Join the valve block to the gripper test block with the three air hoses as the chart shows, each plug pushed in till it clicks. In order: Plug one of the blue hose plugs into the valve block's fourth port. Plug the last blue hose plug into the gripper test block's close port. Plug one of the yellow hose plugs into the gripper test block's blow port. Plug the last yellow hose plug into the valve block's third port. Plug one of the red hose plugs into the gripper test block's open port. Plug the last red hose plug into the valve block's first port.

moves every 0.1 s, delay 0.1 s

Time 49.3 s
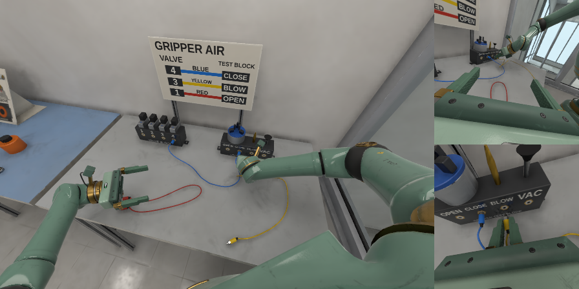C547 R539653371516566573598499479012e590580312 L444626326596508528528501404110e414600245

R501499506
R502500505
R502499505
R502499506
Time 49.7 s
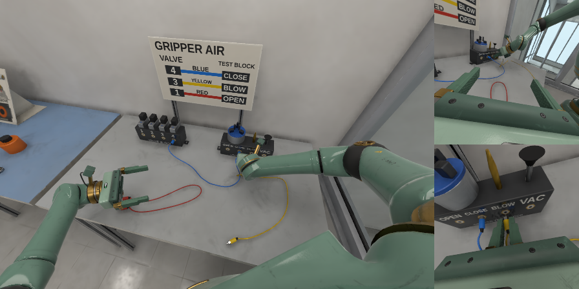C547 R539653374516566573598499479012e590580313 L444626326596507528528501404110e414600245

R502499507
R501499508
R502499509
R502499510
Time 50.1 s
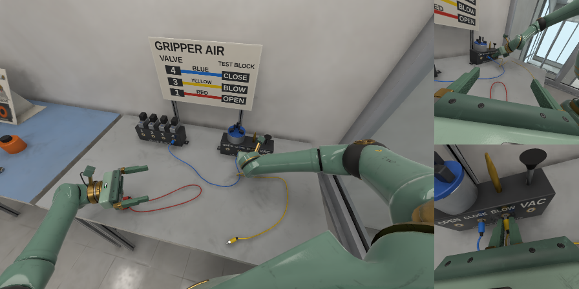C546 R540653376516567573598499479011e589580314 L444626326596507528528501404110e414600245

R502499511
R502499510502500500500
hold
hold
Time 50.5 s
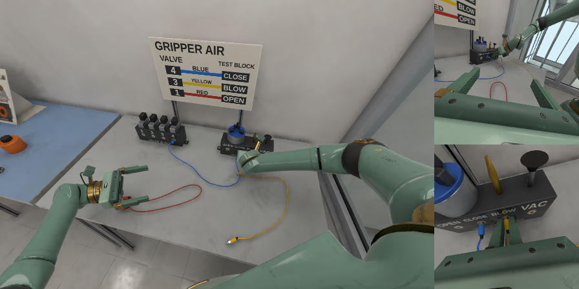C546 R540653377516567573598499479011e589579314 L444626326596507528528501404110e414600245

hold
R500499503
R499499499
R499499498
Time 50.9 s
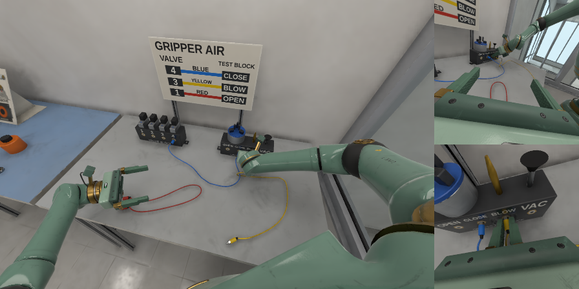C547 R540653376517566573598499478011e589580313 L444626326596508528528501404110e414600244

hold
hold
R499499498500499500515
hold
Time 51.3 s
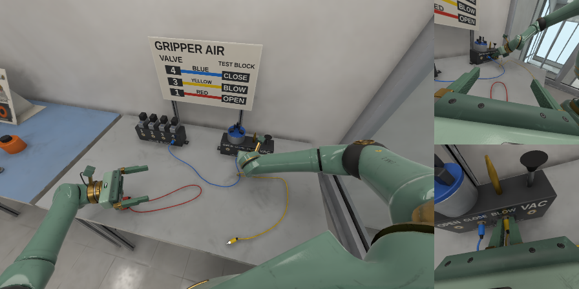C547 R540653376516566574598500479026e589580313 L444626326596508528528501404110e414600245

hold
hold
R500499499
R500498499
R499493493
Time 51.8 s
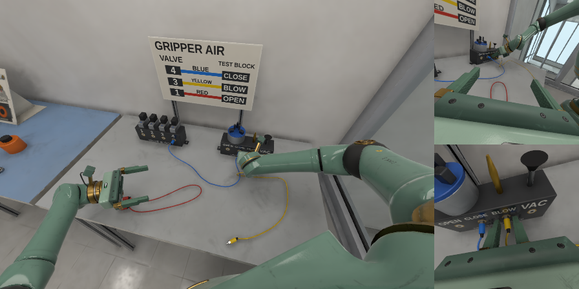C547 R540653376516566574598500479026e590580313 L444626326596507528528501404110e414600245

R497485484
R495482478500496500500
R494485478500489500500
R493488478500484500500
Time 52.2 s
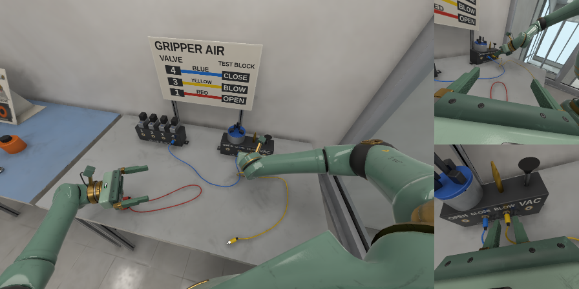C547 R538646369512566574599500484026e596577311 L444626326596507528528501404110e414600245

R493490478500482500500
R493491478500481500500
R493492477500480501500
R493494476500480501500
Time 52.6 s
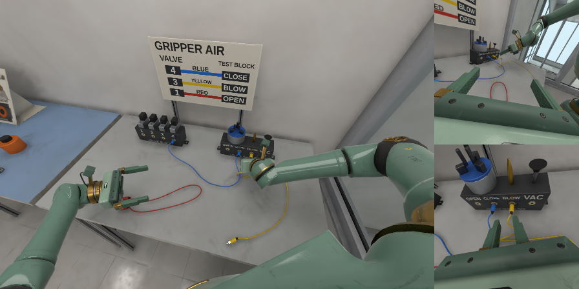C547 R535642359492566575599500511026e605571308 L444626326596507528528501404110e414600245

R493496476501481500500
R493496475501481500500
R494497474500480500500
R494498474499480500500
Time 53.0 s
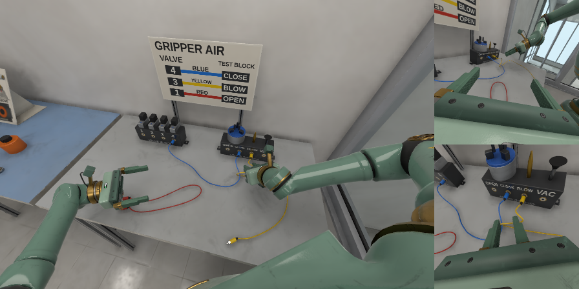C547 R532640348470565570592500539026e612566304 L444626326596507528528501404110e414600245

R494499474500481501500
R495500474500481501500
R495501473500480500500
R495500474500480500500
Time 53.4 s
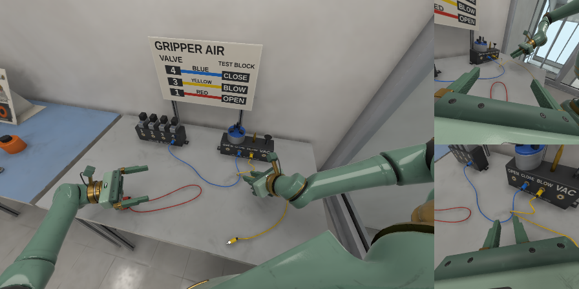C547 R530640337451565559577501564026e617562300 L444626326596507528528501404110e414600245

R495501473500481501500
R495502473500481501500
R495503473500481500500
R495503473500481500500
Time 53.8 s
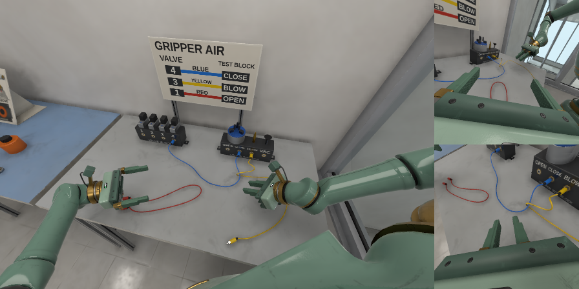C547 R528640325436564542556501583026e620559298 L444626326596507528528501404110e414600245

R495504473499481500500
R495505473499480500500
R494505474500480501500
R494506474500481501500
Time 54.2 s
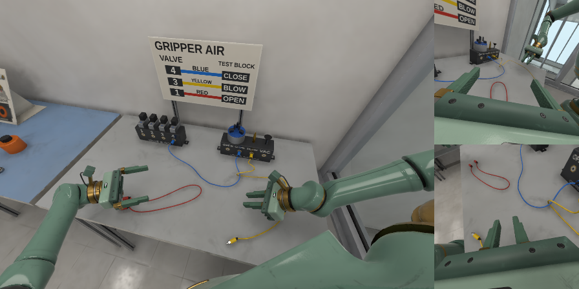C547 R526642314426564522529501596026e621559297 L444626326596507528528501404110e414600245

R493507474500481500500
R492508474500481500500
R492509475500481500500
R492511477500481500500
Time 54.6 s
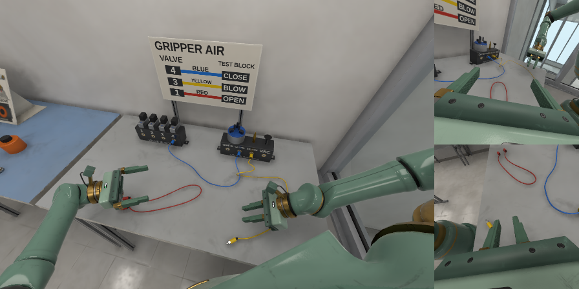C547 R523645302423563501501500600026e618561300 L444626326596508528528501404110e414600245

R491512478500480500500
R491514479500480500500
R490515482500481500500
R490516485499484500500
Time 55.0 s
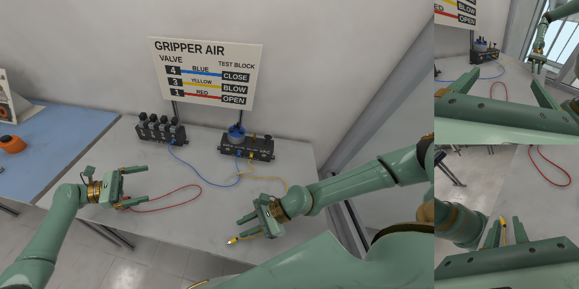C547 R520650294425563481476500597026e613564304 L444626326596508528528501404110e414600245

R490517488500488500500
R492513492500493500500
hold
hold
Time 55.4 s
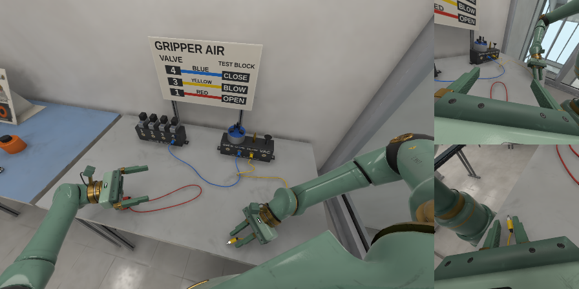C547 R515657288429562467458500591026e605570308 L444626326596508528528501404110e414600245

R500500500
hold
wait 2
R499500500500499500500
R498501500500498499500
